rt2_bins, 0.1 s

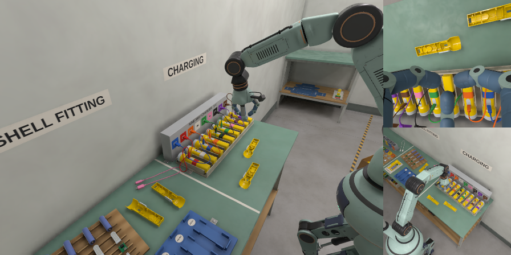R 475 -67 233, -21 -18 -96, 73 63 -28, 19, tips 0 -17 132, 15 9 133, -15 9 132. Base. Camera 315 730 679, 41 -74 -53, -89 -46 -4

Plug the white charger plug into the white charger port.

0 128 128 128 128 128 128 222 128 128 128 128 128 128 128 128 128 130 136 128
